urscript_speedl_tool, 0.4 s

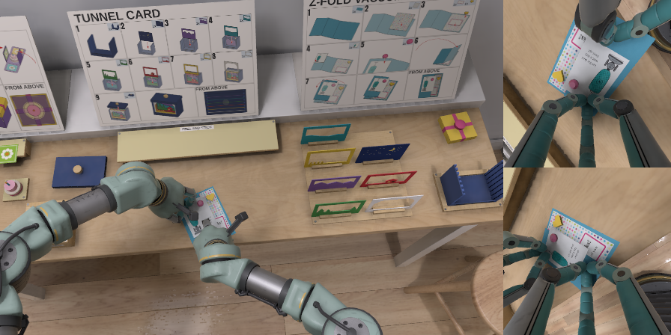R -99 1063 268, -17 87 46, 31 49 -82, 1, tips 0 -10 147, 8 4 146, -7 3 146. L -167 1061 347, 28 95 14, -4 15 -99, 3, tips 0 10 147, 8 -5 146, -8 -5 147. Base. Camera 1081, 0 92 39, 100 0 0

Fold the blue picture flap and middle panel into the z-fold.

speedl(in_tool([-0.001, 0.011, 0.016, 0.00, 0.00, 0.00]), a=5) # right
rq_move(246) # right
set_thumb([0.000, 0.000, 0.000]) # right
set_index([0.002, 0.003, 0.003]) # right
set_middle([-0.004, 0.005, 0.001]) # right
speedl(in_tool([0.001, 0.001, -0.001, 0.00, 0.00, 0.00]), a=5) # left
rq_move(249) # left
set_thumb([0.000, -0.001, -0.003]) # left
set_index([0.000, 0.000, 0.000]) # left
set_middle([0.000, 0.000, 0.000]) # left
set_base([0.000, 0.000, 0.000])
